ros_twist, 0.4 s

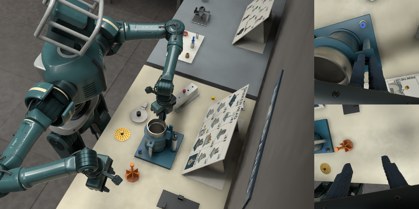R 360 -357 1169, 15 22 -96, 13 -97 -20, 53. L 394 88 1006, 0 0 -100, 46 89 0, 9. Base. Camera 680 -784 2294, -21 57 -79, 92 38 3

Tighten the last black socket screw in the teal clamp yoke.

right_twist: {linear: {x: 0.000, y: 0.000, z: 0.000}, angular: {x: 0.00, y: 0.00, z: 0.00}}
right_gripper: {position: 0.053}
left_twist: {linear: {x: 0.000, y: -0.001, z: -0.001}, angular: {x: -0.01, y: 0.00, z: -2.10}}
left_gripper: {position: 0.000}
cmd_vel: {linear: {x: 0.000, y: 0.000}, angular: {z: 0.000}}
